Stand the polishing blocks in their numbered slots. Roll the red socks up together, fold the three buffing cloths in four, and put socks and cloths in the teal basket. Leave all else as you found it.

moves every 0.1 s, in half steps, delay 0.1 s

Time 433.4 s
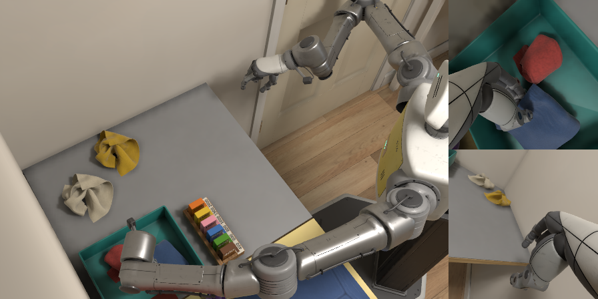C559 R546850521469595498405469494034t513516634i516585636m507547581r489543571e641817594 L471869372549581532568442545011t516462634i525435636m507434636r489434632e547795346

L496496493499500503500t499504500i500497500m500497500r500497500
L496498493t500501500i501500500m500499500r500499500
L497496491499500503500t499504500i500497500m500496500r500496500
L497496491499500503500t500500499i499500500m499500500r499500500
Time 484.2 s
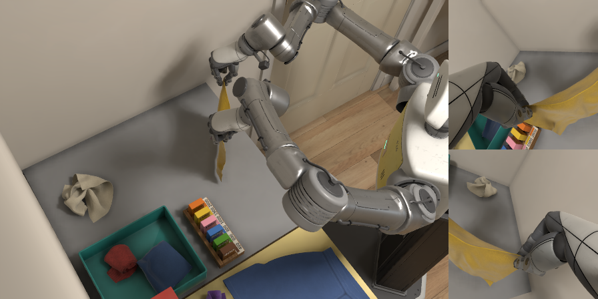C559 R518816499500600500400500501000t517542635i518556636m507548568r489546560e594796566 L517816449500600500600500499000t517457634i518441635m507451568r489453560e562742366

Rt502521492 Lt502484494
Rt502521492 Lt502484494
Rt502521492 Lt502484494
Rt502521492 Lt502484494
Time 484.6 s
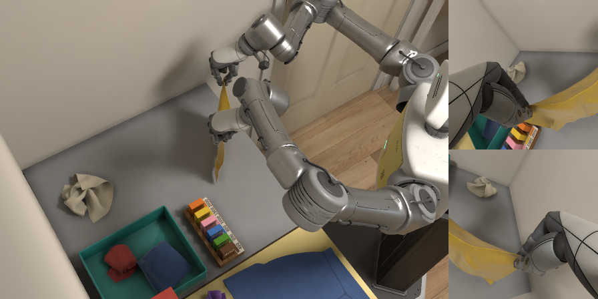C559 R518816499500600500400500501000t517542635i518556636m507548568r489546560e594796566 L517816449500600500600500499000t517457634i518441635m507451568r489453560e562742366

Rt502521492 Lt502484494
Rt502521492 Lt502484494
Rt502521492 Lt502484494
Rt502521492 Lt502484494
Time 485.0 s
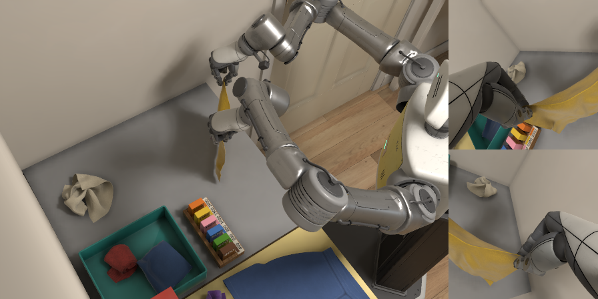C559 R518816499500600500400500501000t517542635i518556636m507548568r489546560e594796566 L517816449500600500600500499000t517457634i518441635m507451568r489453560e562742366

Rt502521492 Lt502484494
Rt502521492 Lt502484494
Rt502521492 Lt502484494
Rt502521492 Lt502484494
Rt502521492 Lt502484494
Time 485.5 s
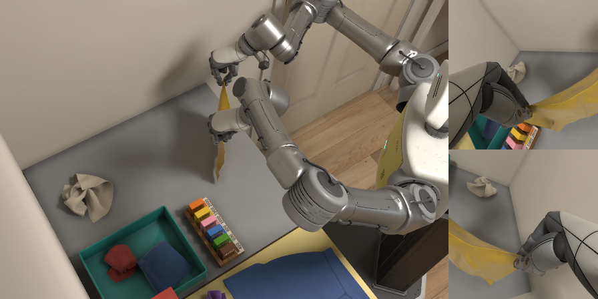C559 R518816499500600500400500501000t517542635i518556636m507548568r489546560e594796566 L517816449500600500600500499000t517457634i518441635m507451568r489453560e562742366

Rt502521492 Lt502484494
Rt502521492 Lt502484494
R497506499501500497500t502521492 L498504501499500498500t502484494
R491514499500500494500t502521492 L492514501500500494500t502484494
R481524500499500492500t502521492 L483524499501500491500t502484494
R475530500499500492500t502521492 L474532498501498491500t502484494
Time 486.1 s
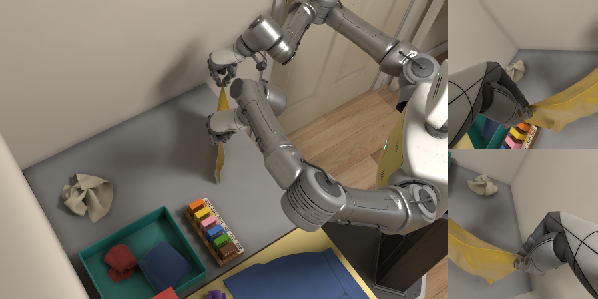C559 R517818499503600500400503501000t517542635i518556636m507548568r489546560e594796566 L516818449503600500600497499000t517457634i518441635m507451568r489453560e561743366

R470532499502500493500t502521492e483506480 L470532499500498494500t502484494
R470532499500500494500t502521492 L470532499500500494500t502484494
R470530499501500496500t502521492 L470530499501500496500t502484494
R470530499501500496500t502521492 L470532498501500496500t502484494e481524513
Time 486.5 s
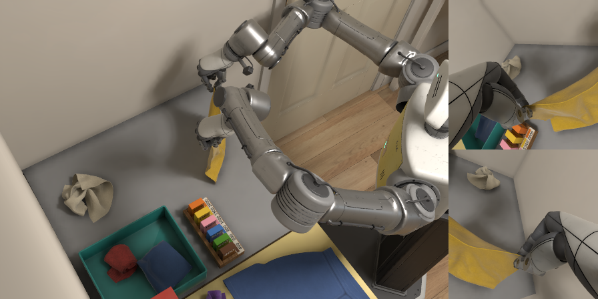C559 R510825499508600500400508501000t517542635i518556636m507548568r489546560e591798562 L510825449509600500600491500000t517457634i518441635m507451568r489453560e557748368

R468530500501500496500t502521492 L468530498501500496500t502484494
R468530500499500496500t502521492 L468530500501500496500t502484494
R470532499499500496500t502521492 L468530500501500496500t502484494
R470530499501500496500t502521492 L470530499501500496500t502484494
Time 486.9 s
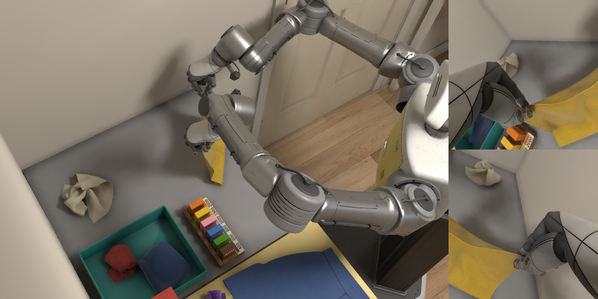C559 R503831499512599500401512501000t517542635i518556636m507548568r489546560e587801558 L503831449512599500599488500000t517457634i518441635m507451568r489453560e553752370

R468528500t502521492 L470530499t502484494
R468528500501500502500t502521492 L468528500501500502500t502484494
R470528499499500504500t502521492 L468528500t502484494
R468528500t502521492 L468528500499500504500t502484494
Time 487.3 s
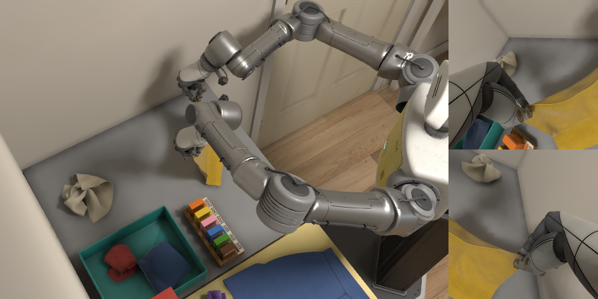C559 R497837499514599500401514500000t517542635i518556636m507548568r489546560e584804554 L497837449514599500599486500000t517457634i518441635m507451568r489453560e550758372

R468528500499500504500t502521492 L468528498499500504500t502484494
R468528500t502521492 L468528500t502484494
R470528499502500506500t502521492 L470528499501500504500t502484494
R470528499502500506500t502521492 L470528499500500506500t502484494
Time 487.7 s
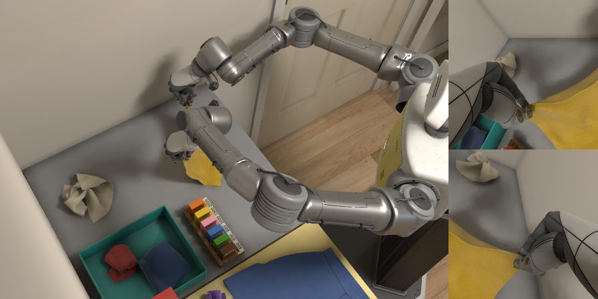C559 R489844499512599500401512500000t517542635i518556636m507548568r489546560e582807550 L489844449512599500599488500000t517457634i518441635m507451568r489453560e547762374

R481530500499502511500t502521492 L481530500501500510500t502484494
R494530500499500515500t502521492 L494532500501500515500t502484494
R514530504499500523500t502521492 L515528499499500523500t502484494e501490516
R530524502500500532500t502521492 L532522500498500532500t502484494
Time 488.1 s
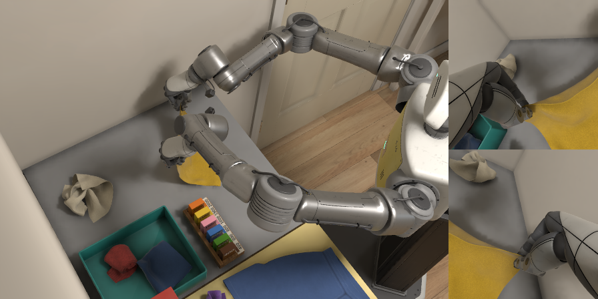C559 R485850499506600500400506501000t517542635i518556636m507548568r489546560e582812549 L485850449506600500600494500000t517457634i518441635m507451568r489453560e545766376

R545522502501500535500t502521492e546554554 L545518502499500536500t502484494
R549522500499500534500t502521492e546552550 L549520500499500534500t502484494
R548524499499500530500t502521492 L547522501499500530500t502484494
R544526500499500528500t502520492 L544526500501500527500t502484494
